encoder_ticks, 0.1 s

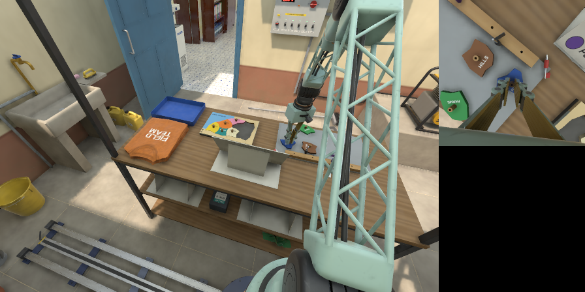R joints 34 54 96 0 30 -29, 717 -463 46, 0 0 -100, 9 100 0, 14. Torso joints 224. Base. Camera 57 186 826, 67 -21 -71, -30 -95 0
2434,2662,3138,2044,2391,1723,14,224,0,0,2048

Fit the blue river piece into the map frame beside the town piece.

2434,2654,3140,2044,2396,1723,0,224,0,0,2048
